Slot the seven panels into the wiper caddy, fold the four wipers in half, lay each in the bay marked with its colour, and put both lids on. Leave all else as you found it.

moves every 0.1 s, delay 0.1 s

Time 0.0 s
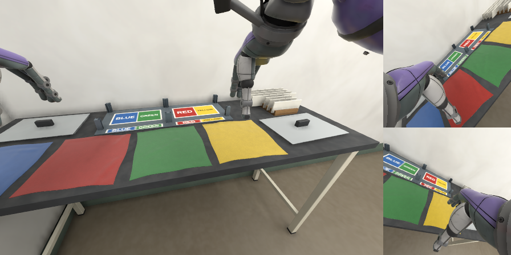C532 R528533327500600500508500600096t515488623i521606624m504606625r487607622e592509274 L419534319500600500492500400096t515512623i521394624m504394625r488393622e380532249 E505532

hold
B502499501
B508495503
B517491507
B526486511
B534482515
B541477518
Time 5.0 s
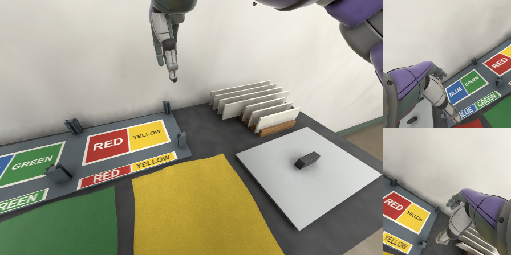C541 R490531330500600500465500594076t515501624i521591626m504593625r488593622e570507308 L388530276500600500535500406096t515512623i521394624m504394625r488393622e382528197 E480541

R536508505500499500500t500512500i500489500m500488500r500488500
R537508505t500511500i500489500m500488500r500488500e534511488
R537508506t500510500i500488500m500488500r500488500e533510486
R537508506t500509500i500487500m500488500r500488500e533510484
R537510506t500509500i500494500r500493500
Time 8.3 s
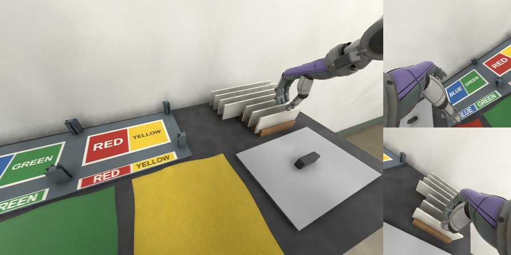C541 R570561343499600502463497593016t515531624i521562626m504562625r488563622e624532263 L388530276500600500535500406096t515512623i521394624m504394625r488393622e382528197 E480541

R502506498504500501500
R502505498504500502500
R501507498503500501500
R501506499503500501500
R501506499502500501500
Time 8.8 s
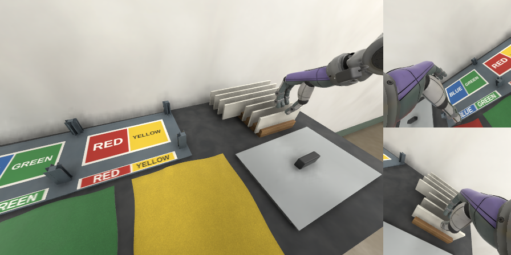C541 R570564342497600509464491593016t515531624i521562626m504562625r488563622e626534258 L388530276500600500535500406096t515512623i521394624m504394625r488393622e382528197 E480541

R501506499502500501500
R501506499
R500506500
R500507500
R500506500
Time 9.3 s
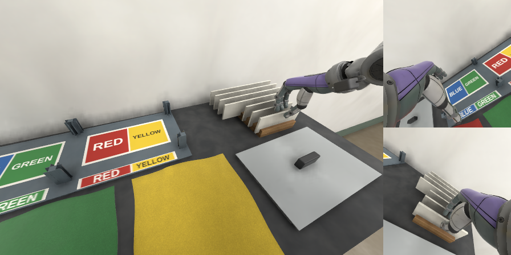C541 R571567342496599511464488592016t515531624i521562626m504562625r488563622e626534255 L388530276500600500535500406096t515512623i521394624m504394625r488393622e382528197 E480541

R500506500
R500506501
R500506501
R500500499
Rm500501501
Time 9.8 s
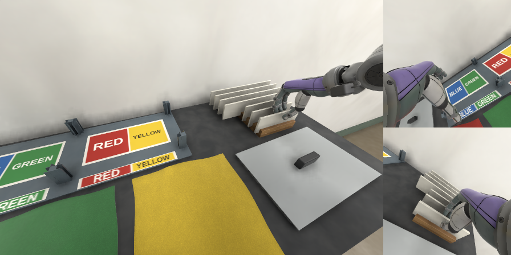C541 R571569343496599512464487592016t515531624i521562626m504562625r488563622e626534255 L388530276500600500535500406096t515512623i521394624m504394625r488393622e382528197 E480541

hold
hold
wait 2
R500494499
R500487500
R500483501
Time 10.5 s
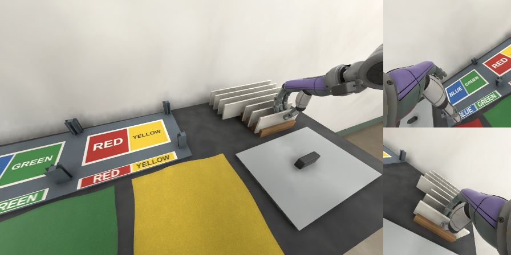C541 R571568342496599511464488592017t515531624i521562626m504563626r488563622e626534255 L388530276500600500535500406096t515512623i521394624m504394625r488393622e382528197 E480541

R500484501
R500490501
R500496500
hold
hold
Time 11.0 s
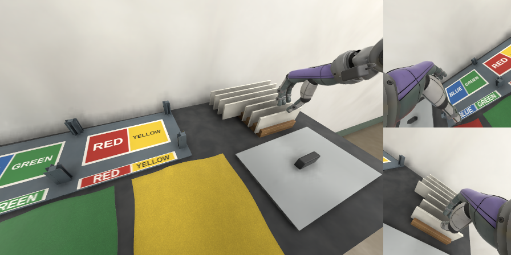C541 R571562342496599511464488592017t515531624i521562626m504563626r488563622e626533256 L388530276500600500535500406096t515512623i521394624m504394625r488393622e382528197 E480541

hold
Rt500495501i500507501m500496497r500499499
Rt499482503i498521503m501485485r501489493
Rt500468501i496533500m502480466r502477474
Rt500464498i495533497m501489460r502479458
Rt501474496i496522495m501497468r501490459
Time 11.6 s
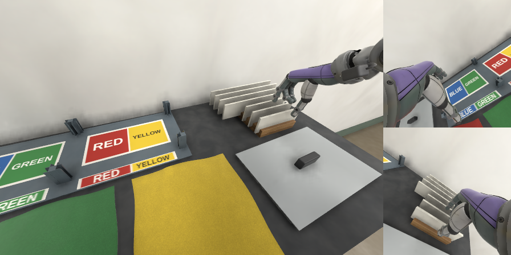C541 R571562342496599511464488592045t515507627i518590628m505544599r489544603e626533256 L388530276500600500535500406096t515512623i521394624m504394625r488393622e382528197 E480541

Rr501499475
Rm500499493
Rr500501495
Rm500500499
Rt500502501i500498501r500501498
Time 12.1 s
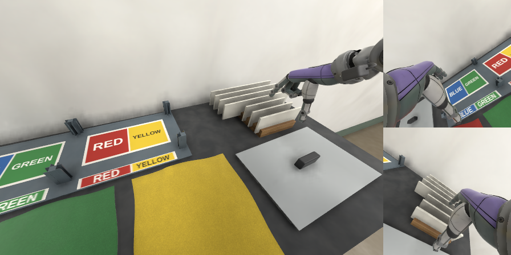C541 R571562342496599511464488592072t515488623i515606623m506543574r490540568e626533256 L388530276500600500535500406096t515512623i521394624m504394625r488393622e382528197 E480541

Rt500511501i500487502
Rt500516501i500482502
Rt500512501i500486501
Rt500507501i500489500
Ri500489500
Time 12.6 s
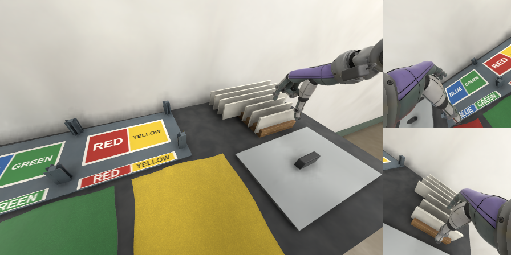C541 R571562342496599511464488592050t515501626i515589626m506544575r490540567e626533256 L388530276500600500535500406096t515512623i521394624m504394625r488393622e382528197 E480541

Rt500502498i500489500
Rt500506499i500489500
Rt500509500i500488500
Rt500510500i500487500
Rt500510500i500494500
